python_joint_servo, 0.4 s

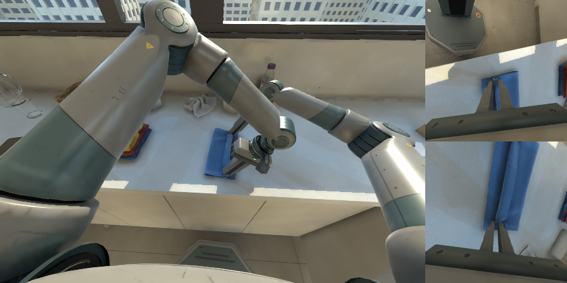R joints 75 31 -75 92 91 -73 58, 656 -44 27, 2 47 -88, 2 88 47, 11. L joints 111 -11 -119 105 111 -82 102, 430 -25 27, 2 47 -88, 2 88 47, 15. Torso joints 668. Base. Head 6 48. Camera 135 6 522, 67 7 -74, 10 -99 0
right.servo_j([1.310, 0.537, -1.307, 1.598, 1.591, -1.277, 1.020])
right.gripper.move(0.011)
left.servo_j([1.939, -0.187, -2.077, 1.835, 1.932, -1.424, 1.778])
left.gripper.move(0.015)
torso.move(0.668)
base.move(0.000, 0.000, 0.000)
head.move(0.100, 0.829)

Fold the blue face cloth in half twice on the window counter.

right.servo_j([1.367, 0.496, -1.356, 1.585, 1.556, -1.366, 1.076])
right.gripper.move(0.030)
left.servo_j([1.949, -0.120, -2.052, 1.889, 1.902, -1.337, 1.777])
left.gripper.move(0.030)
